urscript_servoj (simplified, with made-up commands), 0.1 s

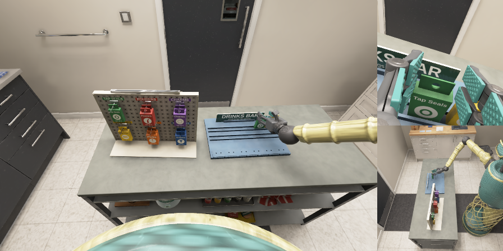R joints 108 57 31 106 -23 39 -46, 846 -408 130, 92 9 -38, 10 -100 0, 53. Torso joints 766. Base. Camera 132 2 795, 69 2 -73, 3 -100 0
servoj([1.8843, 0.9888, 0.5435, 1.8533, -0.4068, 0.6836, -0.8064])
rq_move(134)
set_torso([0.766])
set_base([0.000, 0.000, 0.0000])

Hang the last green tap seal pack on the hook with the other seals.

servoj([1.8798, 0.9736, 0.5480, 1.8371, -0.3979, 0.6799, -0.8008])
set_base([0.000, 0.000, 0.0003])
